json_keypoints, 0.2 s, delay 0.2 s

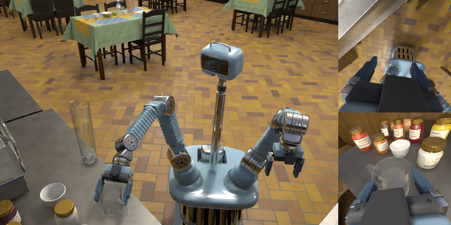R 574 -421 57, 90 -9 -43, -10 -99 0, 94. L 425 202 102, 0 0 -100, 0 -100 0, 94. Camera 1234 -152 843, -85 -8 -52, -9 100 0
{"right": {"points": [466.0, -410.5, 108.4, 579.9, -364.5, 57.6, 568.4, -478.0, 57.2]}, "left": {"points": [425.2, 202.1, 221.9, 424.9, 145.2, 101.8, 424.9, 259.2, 101.9]}}

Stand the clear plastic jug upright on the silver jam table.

{"right": {"points": [411.5, -404.4, 141.7, 525.4, -358.5, 90.9, 513.8, -471.9, 90.5]}, "left": {"points": [424.8, 202.5, 221.8, 424.7, 145.6, 101.8, 424.7, 259.6, 101.8]}}
